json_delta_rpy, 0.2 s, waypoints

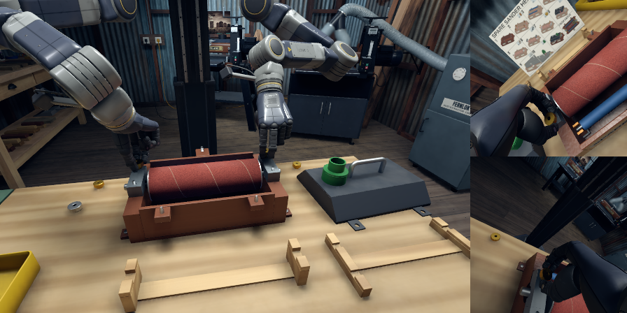R 425 -154 119, 0 1 -100, -98 22 1, 19, tips 15 30 124, 23 65 125, 6 64 125, -10 40 63, -21 39 57. L 424 145 118, -1 1 -100, -99 11 1, 18, tips 16 -30 124, 24 -62 125, 6 -64 125, -10 -40 64, -21 -39 57. Base. Camera 936 -27 397, -86 16 -48, 19 98 0

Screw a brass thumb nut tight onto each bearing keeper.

{"right": {"position": {"x": -0.9, "y": -0.8, "z": 0.5}, "rotation": {"roll": 0.2, "pitch": 0.5, "yaw": -25.0}, "grip": 0.04, "thumb": {"thumb_x": 2.0, "thumb_y": 13.0, "thumb_z": -3.0}, "index": {"index_x": -1.0, "index_y": -6.0, "index_z": -1.0}, "middle": {"middle_x": -0.1, "middle_y": -5.5, "middle_z": -1.8}, "ring": {"ring_x": 0.0, "ring_y": 0.0, "ring_z": -2.4}, "little": {"little_x": 1.0, "little_y": 1.0, "little_z": -3.0}}, "left": {"position": {"x": -0.6, "y": 1.2, "z": -0.5}, "rotation": {"roll": -0.5, "pitch": 0.2, "yaw": -25.5}, "grip": 0.03, "thumb": {"thumb_x": -0.2, "thumb_y": -17.7, "thumb_z": -5.7}, "index": {"index_x": -1.1, "index_y": 7.9, "index_z": -2.3}, "middle": {"middle_x": -0.1, "middle_y": 7.6, "middle_z": -3.4}, "ring": {"ring_x": 0.0, "ring_y": -0.1, "ring_z": -2.1}, "little": {"little_x": 0.5, "little_y": -1.1, "little_z": -2.1}}}
